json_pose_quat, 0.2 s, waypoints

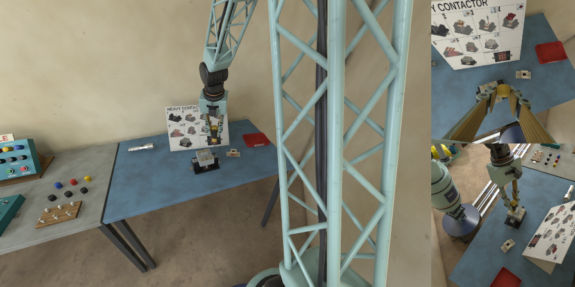R 739 -61 247, 25 -10 -96, -46 -89 -3, 31. Base. Head -20 38. Camera 61 180 725, 74 -27 -61, -34 -94 0
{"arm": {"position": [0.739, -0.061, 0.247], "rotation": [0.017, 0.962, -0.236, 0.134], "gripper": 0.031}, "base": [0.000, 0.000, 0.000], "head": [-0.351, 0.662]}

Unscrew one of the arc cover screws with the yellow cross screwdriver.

{"arm": {"position": [0.740, -0.060, 0.247], "rotation": [0.036, 0.931, -0.339, 0.131], "gripper": 0.000}}
